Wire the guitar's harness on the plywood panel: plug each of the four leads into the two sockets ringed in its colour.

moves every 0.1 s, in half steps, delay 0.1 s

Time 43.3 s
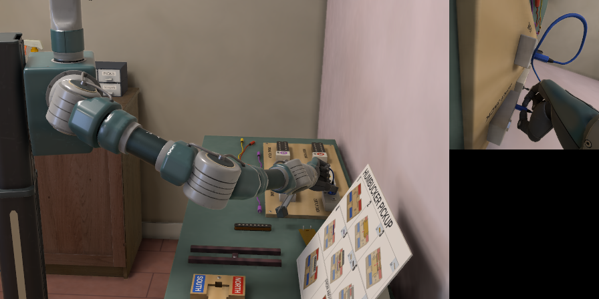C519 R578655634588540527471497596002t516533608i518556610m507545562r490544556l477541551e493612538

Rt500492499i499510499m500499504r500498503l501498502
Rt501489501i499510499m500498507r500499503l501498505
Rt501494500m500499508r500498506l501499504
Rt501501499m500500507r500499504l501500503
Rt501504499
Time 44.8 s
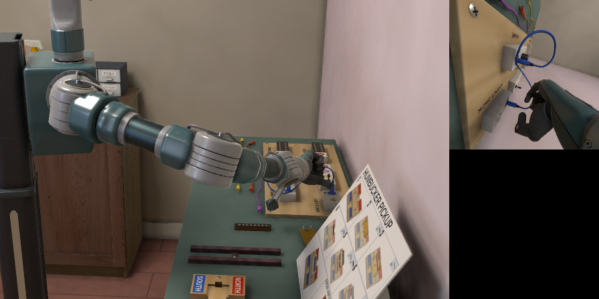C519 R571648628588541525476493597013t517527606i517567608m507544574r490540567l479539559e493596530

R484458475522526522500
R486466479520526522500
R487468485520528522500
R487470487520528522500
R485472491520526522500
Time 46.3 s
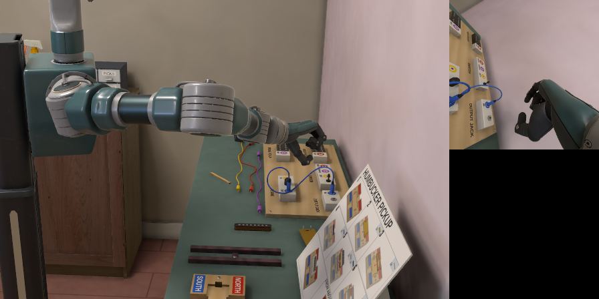C519 R561626618562578505556451567013t517527606i517567608m507544574r490540566l479539559e491571526

R479474514521526518500e505480514
R479474516517522515500
R479478518513518513500
R480478521509512509500
R482482521506508506500
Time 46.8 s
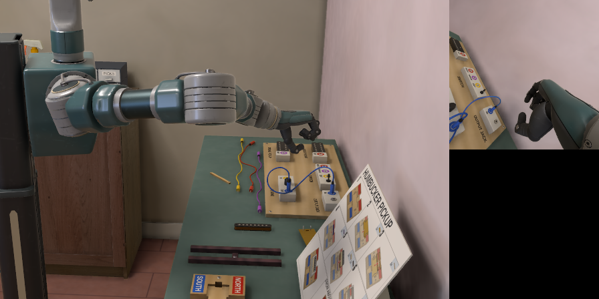C519 R556621621551586507575451545013t517527606i517567608m507544574r490540566l479539559e492567529

R487488515504504502500
R491494511
R496498504500500500500
hold
hold
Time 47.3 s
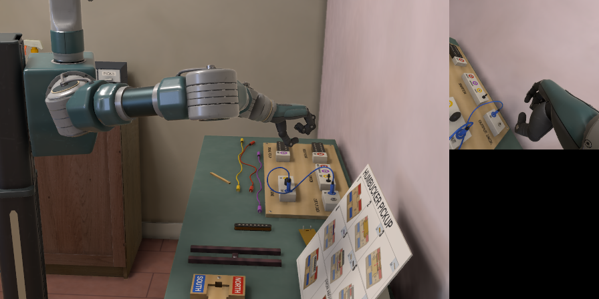C519 R553618624549587508578452540013t517527606i517567608m507544574r490540566l479539559e493566532

hold
B501502500
B503509500
B506520500
B510532500
B513543500
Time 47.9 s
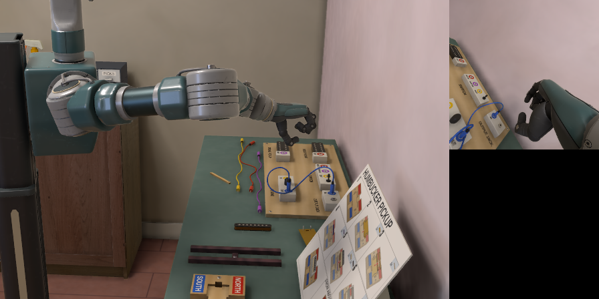C519 R554618626549587508578452540013t517527606i517567608m507544574r490540566l479539559e493566535

B516551500
B519558500
B521563499
B521566499
B521568499
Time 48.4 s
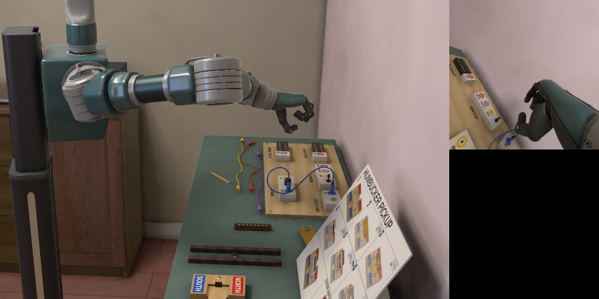C519 R556618655549587508578452541013t517527606i517567608m507544574r490540566l479539559e496566563

B521567500
B521566500
B520561500
B518556500
B515548500
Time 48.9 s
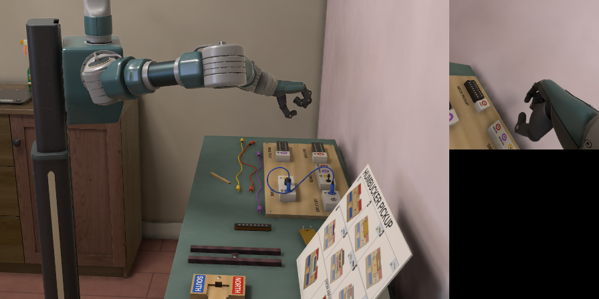C519 R560618690549587508578452540013t517527606i517567608m507544574r490540566l479539559e499566597

B512539500
B509529499
B506519499
hold
hold
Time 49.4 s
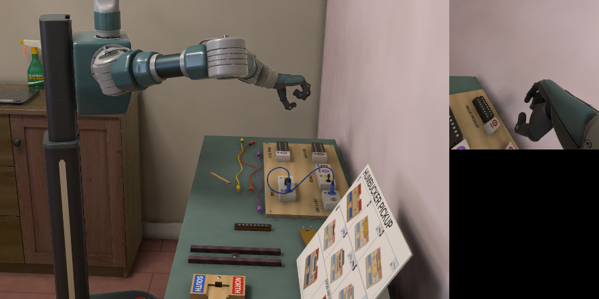C519 R562618709549587508578452540013t517527606i517567608m507544574r490540566l479539559e501566616

hold
hold
hold
hold
hold
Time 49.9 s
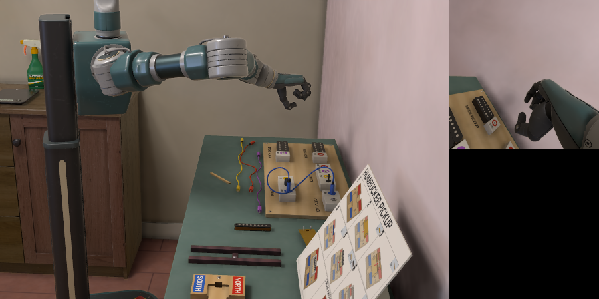C519 R562618709549587508578452540013t517527606i517567608m507544574r490540566l479539559e501566617

hold
hold
R489508511502502502500
R482518523504506504500
R473528538509512509500
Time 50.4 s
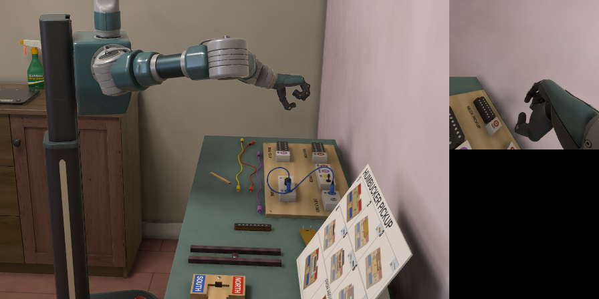C519 R561620710548587508579453539013t517527606i517567608m507544574r490540566l479539559e502566617

R467534546513518511500
R460542551517522515500e526524554
R460542553519524517500
R460542553521526518500
R460542553521526518500
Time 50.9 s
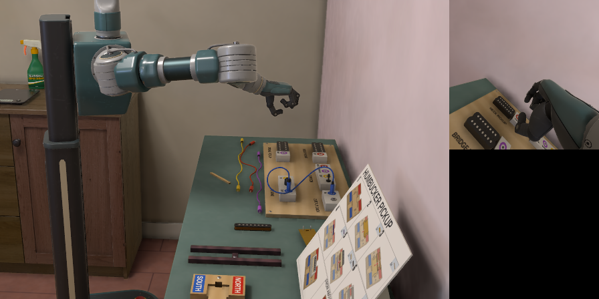C519 R553629722539591513589459519013t517527606i517567608m507544574r490540566l479539559e508572630

R460542551521526520500
R462540551521528520500e514536557
R460540549521528520500
R462540549521526518500
R462540549521526518500
